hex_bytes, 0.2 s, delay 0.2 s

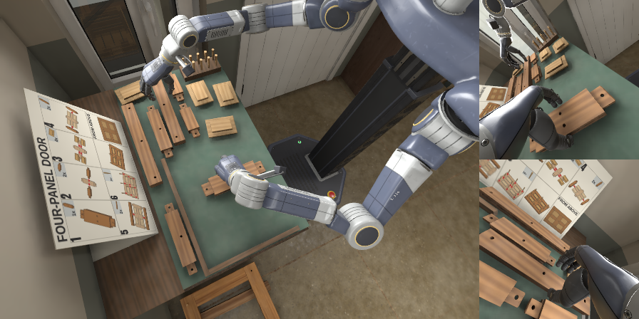R -212 751 558, 0 100 0, -91 0 -42, 47, tips 15 16 124, 21 78 126, 4 79 126, -13 79 122, -28 80 109. L 43 783 274, 1 100 0, 42 0 -91, 67, tips 16 -4 124, 24 -86 126, 7 -86 126, -10 -40 61, -21 -39 55. Base. Camera 825, 7 92 39, 100 -8 0

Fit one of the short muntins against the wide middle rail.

8008008008008008008278008008008008008008008008008008008008008008007FB80675E8008008005558008008008008008008008008007FF7F98137FB803812800800800
